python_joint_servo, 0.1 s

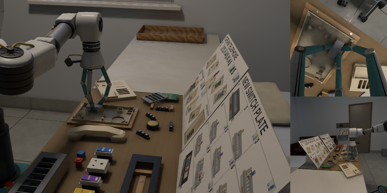R joints 82 33 -81 127 79 -99 1, 478 -33 804, 1 -1 -100, -3 100 -1, 21, tips 0 -25 200, 10 7 199, -12 7 198. Torso joints 249. Camera 809 -1050 1295, -13 91 -40, 99 15 2
arm.servo_j([1.425, 0.573, -1.408, 2.222, 1.373, -1.732, 0.014])
arm.gripper.move(0.021)
arm.move_thumb(0.000, -0.025, 0.200)
arm.move_index(0.010, 0.007, 0.199)
arm.move_middle(-0.012, 0.007, 0.198)
torso.move(0.249)

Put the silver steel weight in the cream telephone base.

arm.servo_j([1.417, 0.573, -1.415, 2.219, 1.361, -1.726, 0.011])
arm.gripper.move(0.006)
arm.move_thumb(0.000, -0.014, 0.197)
arm.move_index(0.009, -0.001, 0.197)
arm.move_middle(-0.012, 0.002, 0.197)
